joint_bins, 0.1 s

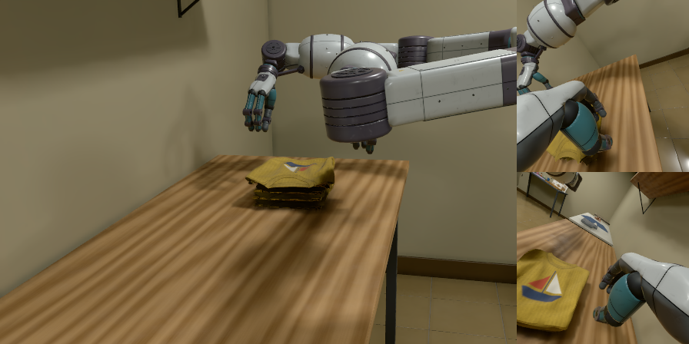R joints 109 40 -77 53 127 -76 -75, 901 -281 994, 3 21 -98, 15 97 21, 42, tips 21 27 154, 30 89 155, 6 89 155. L joints 109 28 -85 121 64 -63 33, 565 -147 974, 1 1 -100, -46 89 0, 42, tips 21 -27 153, 30 -89 154, 6 -90 155. Torso joints 428. Base. Camera 355 1431 1325, 30 -92 -26, -95 -30 -4

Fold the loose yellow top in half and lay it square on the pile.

128 124 127 127 125 129 132 89 128 128 128 128 128 128 128 128 128 126 129 127 125 132 133 118 91 128 128 128 128 128 128 128 128 128 128 128 128 128
